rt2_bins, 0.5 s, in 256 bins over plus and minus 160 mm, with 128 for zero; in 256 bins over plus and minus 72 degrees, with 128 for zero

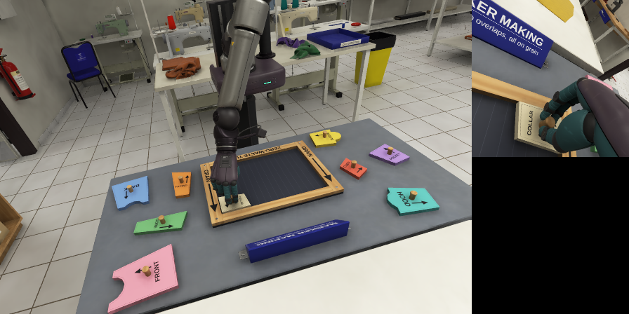R 559 -162 884, 5 -5 -100, 95 -31 6, 7, tips 15 36 125, 23 57 126, 6 58 125, -10 42 58, -21 41 53. Base. Camera 1116 -211 1431, -80 11 -59, 22 97 -12

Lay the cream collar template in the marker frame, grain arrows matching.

0 130 126 125 128 128 128 255 128 125 129 128 128 128 128 129 129 128 128 127 128 128 128 128 128 128
